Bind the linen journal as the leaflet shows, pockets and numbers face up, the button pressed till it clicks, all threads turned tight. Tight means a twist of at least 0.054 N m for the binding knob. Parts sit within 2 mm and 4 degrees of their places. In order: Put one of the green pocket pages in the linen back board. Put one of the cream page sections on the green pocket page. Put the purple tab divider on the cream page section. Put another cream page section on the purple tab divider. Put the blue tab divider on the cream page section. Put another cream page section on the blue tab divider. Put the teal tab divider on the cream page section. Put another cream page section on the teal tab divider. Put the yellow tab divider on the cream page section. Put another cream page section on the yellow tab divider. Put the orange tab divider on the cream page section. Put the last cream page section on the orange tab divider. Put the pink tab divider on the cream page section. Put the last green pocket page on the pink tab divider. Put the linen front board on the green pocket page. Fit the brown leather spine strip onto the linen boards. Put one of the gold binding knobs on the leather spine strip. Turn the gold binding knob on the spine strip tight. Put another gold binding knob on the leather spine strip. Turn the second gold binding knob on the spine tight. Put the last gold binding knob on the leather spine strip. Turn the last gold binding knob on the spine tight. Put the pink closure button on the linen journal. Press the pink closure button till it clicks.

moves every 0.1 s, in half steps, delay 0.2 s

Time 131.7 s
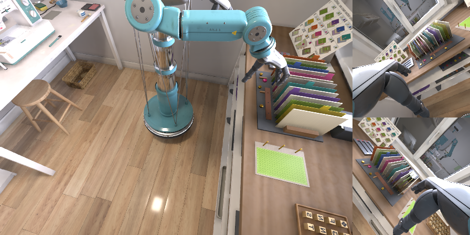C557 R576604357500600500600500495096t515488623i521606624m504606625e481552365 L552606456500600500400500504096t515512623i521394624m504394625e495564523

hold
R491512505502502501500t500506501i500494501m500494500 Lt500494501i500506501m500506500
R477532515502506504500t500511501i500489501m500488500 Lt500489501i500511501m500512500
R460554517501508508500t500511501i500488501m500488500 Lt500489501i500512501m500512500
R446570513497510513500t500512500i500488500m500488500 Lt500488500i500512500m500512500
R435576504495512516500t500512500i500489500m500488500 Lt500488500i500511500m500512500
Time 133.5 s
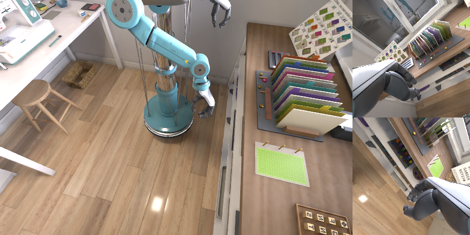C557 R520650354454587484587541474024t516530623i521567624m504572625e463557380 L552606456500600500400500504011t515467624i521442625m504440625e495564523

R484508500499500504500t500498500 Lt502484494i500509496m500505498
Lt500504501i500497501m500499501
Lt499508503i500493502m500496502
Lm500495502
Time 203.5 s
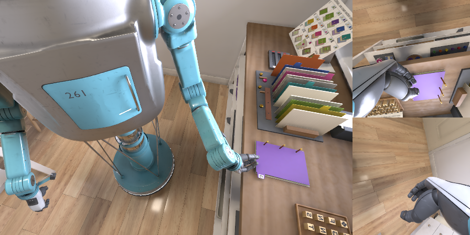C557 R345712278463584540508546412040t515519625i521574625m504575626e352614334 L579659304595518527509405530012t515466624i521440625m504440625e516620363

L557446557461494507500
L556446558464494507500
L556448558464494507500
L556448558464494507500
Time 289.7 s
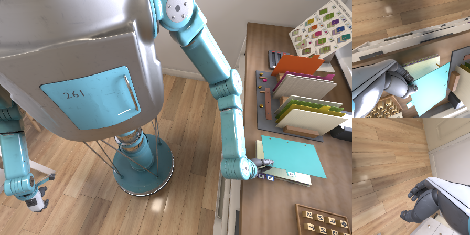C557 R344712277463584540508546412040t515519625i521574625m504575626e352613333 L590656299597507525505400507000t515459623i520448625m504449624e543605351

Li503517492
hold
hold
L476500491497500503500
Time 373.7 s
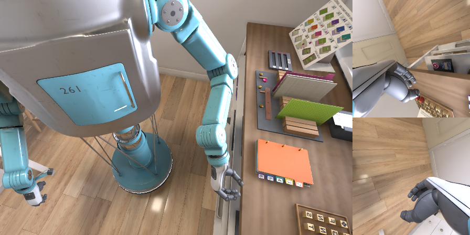C557 R340712283464584541506546411040t515519625i521574625m504575626e348613339 L549646273581551470554457572018t515469624i521437625m504437625e542604372

L477492481481508510500
L488496490
L497500497
hold
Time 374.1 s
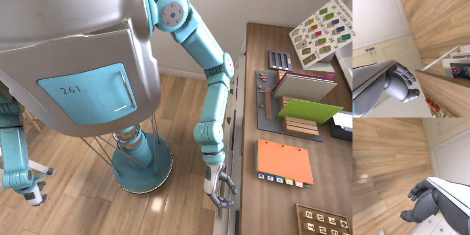C557 R340712283464584541506546411040t515519625i521574625m504575626e348613339 L542644267574551456562474574018t515469624i521437625m504437625e540605374

hold
L500500500499500502500 B500501501
B498505504
L500500500500500500500 B494513510
B489522518
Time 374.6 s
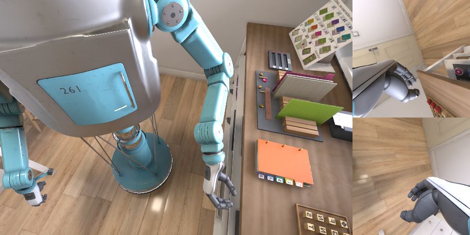C557 R341712283464584541506546411040t515519625i521574625m504575626e349613339 L543644268574551456562475575018t515469624i521437625m504437625e541605375

B485531526
L503500503 B481538532
B478544537
B475550542
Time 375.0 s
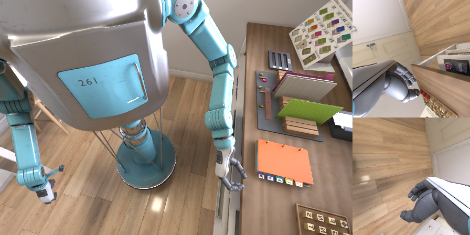C557 R356712287461584538513546412040t515519625i521574625m504575626e360613343 L559644287577551462556475579018t515469624i521437625m504437625e549605393

B473554546
B471556548
B470558549
B471558550
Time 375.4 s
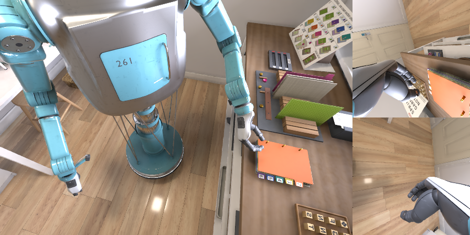C557 R385712296456584532525546415040t515519625i521574625m504575626e381613353 L586644325581551473545475586018t515469624i521437625m504437625e560605429

B471557549
B472554546
B475550542
B478545538
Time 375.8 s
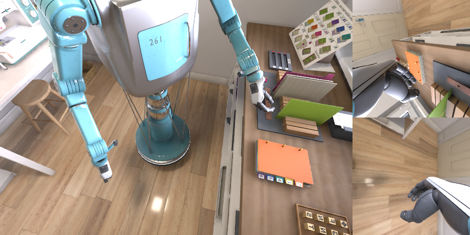C557 R410712309452584526536546419040t515519625i521574625m504575626e396613363 L606644365584551484533475591018t515469624i521437625m504437625e566605460

B481539533
B485531527
B489523520
B493515513
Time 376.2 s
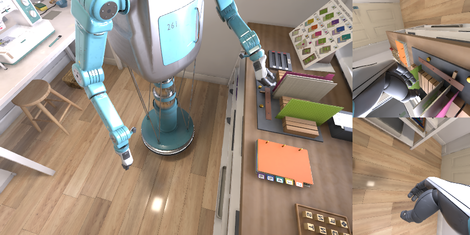C557 R430711323449584520545546424040t515519625i521574625m504575626e411613376 L618644400586551493522475594018t515469624i521437625m504437625e567605492

B497506506
hold
hold
hold
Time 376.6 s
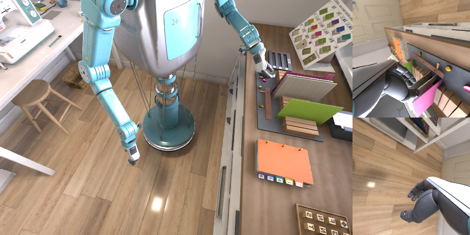C557 R436712327448584518548546425040t515519625i521574625m504575626e416613380 L620644411586551496519475595018t515469624i521437625m504437625e567605503

hold
L508500496492502501500
L514502489483504499500
L523504485476506498500
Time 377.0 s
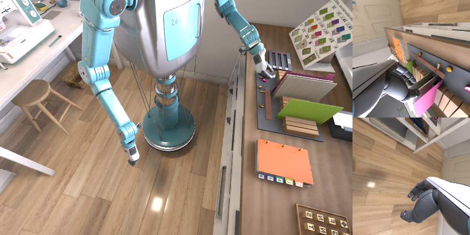C557 R436712327449584518548546425040t515519625i521574625m504575626e416613380 L621644410586551496519476595018t515469624i521437625m504437625e567605503

L525504485470506499500
L524504489474504500500
L518504491481504498500
L511502496
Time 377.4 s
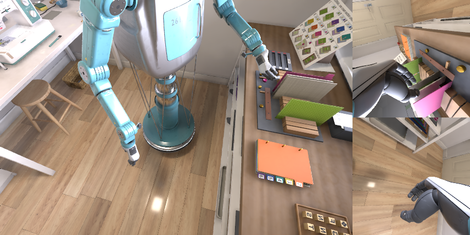C557 R436712327449584519548546425040t515519625i521574625m504575626e416613380 L625644407586549483522494597018t515469624i521437625m504437625e565606504

L503502500497502500500
hold
hold
hold
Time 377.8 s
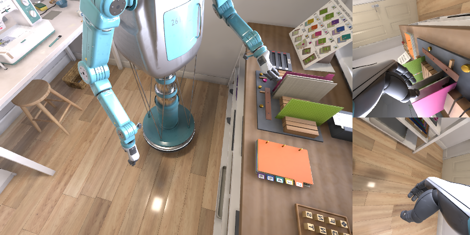C557 R436712327449584519548546425040t515519625i521574625m504575626e416613380 L627645406586547479524500597018t515469624i521437625m504437625e565606504

hold
L498498499
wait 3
L519502495
L539502490
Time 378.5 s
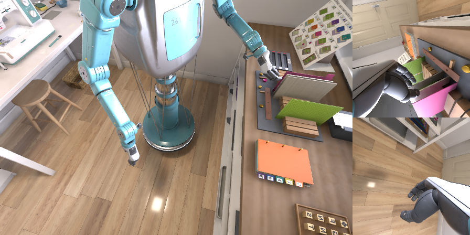C557 R436712327449584519548546425040t515519625i521574625m504575626e416613380 L627644406586547479524500597018t515469624i521437625m504437625e565606503

L542500490
L533500491
L528500492
L529500493
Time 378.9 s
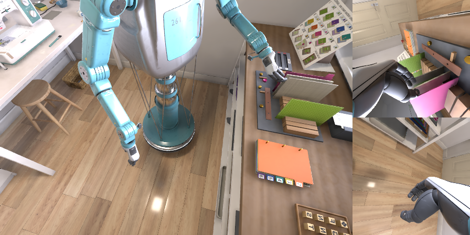C557 R436712327449584519548546425040t515519625i521574625m504575626e416613380 L634644404586547479524500597017t515469624i521437625m505438625e570604500

L521502496500498500500m499497501
hold
Lt500498500i500502500m500500501
Lt500497500i500504500m500503501
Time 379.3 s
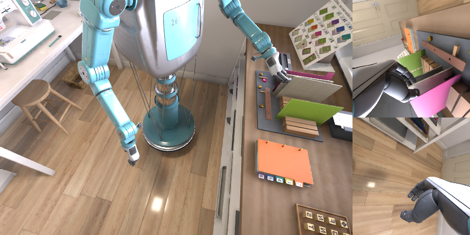C557 R435712327449584519548546425040t515519625i521574625m504575626e416613380 L638644403586547478524501597016t515468624i521437625m504439624e572604499

Lt500497501i500504500
Lt499497501i500505500m500505500
Lt499497500i500505500m500505500
Lt500495500i500505500m500505500
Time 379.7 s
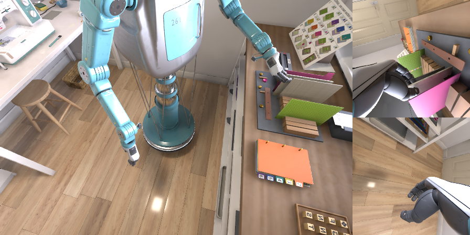C557 R436712327449584519548546425040t515519625i521574625m504575626e416613380 L638645403586547479524500597009t516465625i521441625m504442625e573604498

Lt500495500i500505500m500505500
Lt500495500i500505500m500505500
Lt501494497i499504498m500502498
Lt502482492i499511495m501505496
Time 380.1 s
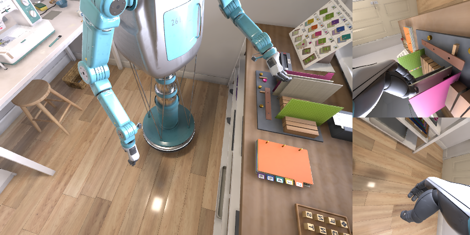C557 R436712327449584519548546425040t515519625i521574625m504575626e416613380 L638645403586547479524500597001t515462625i522446626m504446626e573604498

Lt504471485i498517491m501509494
Lt504470485i498518491m501510495
Li497519491
hold
hold
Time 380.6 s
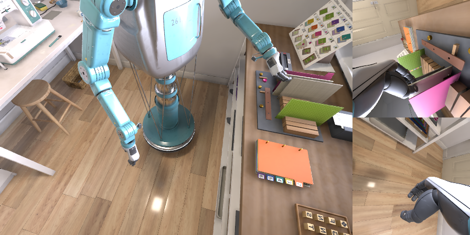C557 R436712327449584519548546425040t515519625i521574625m504575626e416613380 L638645403586547479524500597000t516460624i522447625m505447625e573604498

L500480500i497519490
L500456500
L500430500
L500410500
L501398498
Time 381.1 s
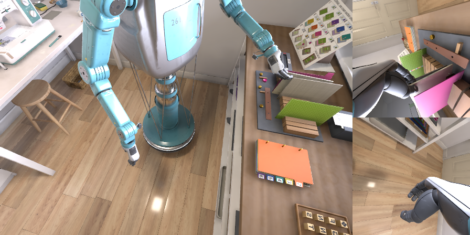C557 R436712327449584519548546425040t515519625i521574625m504575626e416613380 L638640403586547479524500597000t516460624i522448625m505447625e574602500

L500396500
L500394500i497518491m499511494
L500392500
L501394498
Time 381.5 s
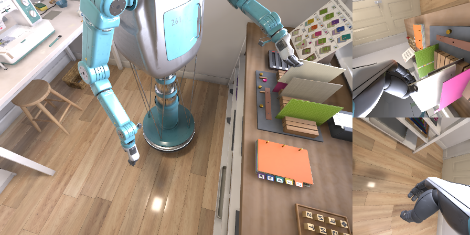C557 R436712327449584519548546425040t515519625i521574625m504575626e416613380 L638619403586547479524500597000t515460624i522448625m505446625e582592504

L501396498503500500500
L494398495514496499500
L484406492525492497500
L458436481533490498500
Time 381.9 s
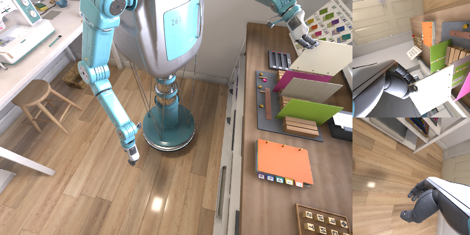C557 R436712327449584519548546425040t515519625i521574625m504575626e416613380 L638596403586547480523499597000t515460624i521448625m502447625e590581505

L437468477535490498500
L426506473535490495500
L428534475534488497500
L442540479528490497500
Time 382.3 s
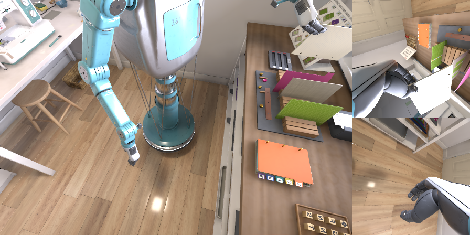C557 R436712327448584519548546425040t515519625i521574625m504575626e416613380 L630582400587549496517477596000t515460624i521448625m502447625e598578490

L460532486520494498500
L479520494511496499500
L493508499
hold
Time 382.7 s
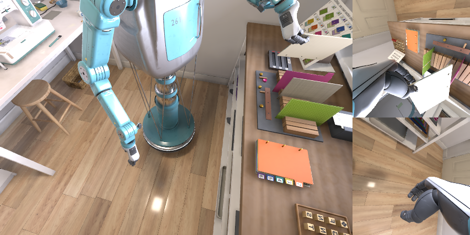C557 R436712327449584519548546425040t515519625i521574625m504575626e416613380 L617590396588546512510457590000t515460624i521448625m502447625e598583472

hold
hold
hold
B501497498
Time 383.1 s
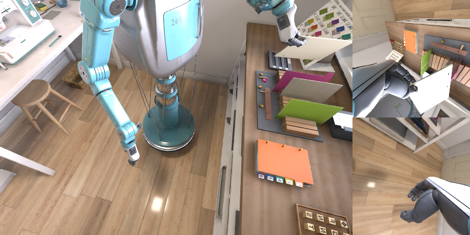C557 R436712327449584519548546425040t515519625i521574625m504575626e416613380 L617590396588546513510456589000t515460624i521448625m502447625e598583472

B504491493
B508483486
B512474478
B515465472
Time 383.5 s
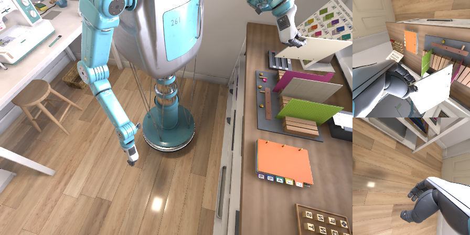C557 R434711326449584519547546425040t515519625i521574625m504575626e415613379 L616590394588546512511456589000t515460624i521448625m502447625e598583469

B518458466
B520452461
B522447456
B523442453
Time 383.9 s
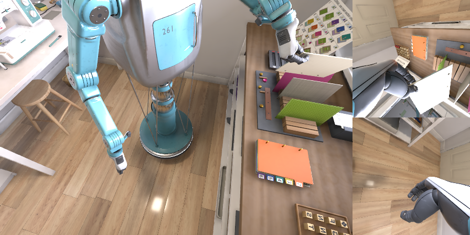C557 R420712315451584523541546421040t515519625i521574625m504575626e405613370 L607590367589546504518456588000t515460624i521448625m502447625e595583444

Lt503471486m503511494 B524440452
B525439451
B525440450
B524441452
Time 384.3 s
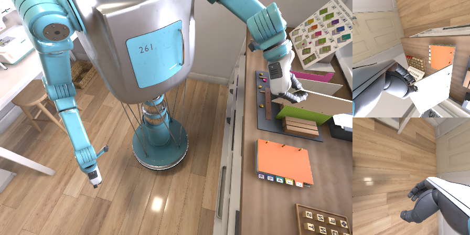C557 R393712299454584530529546416040t515519625i521574625m504575626e386613356 L586590324588546492531456584000t515460624i521448625m503447625e585583402

B522444455
B521448458
B519454462
B516461467
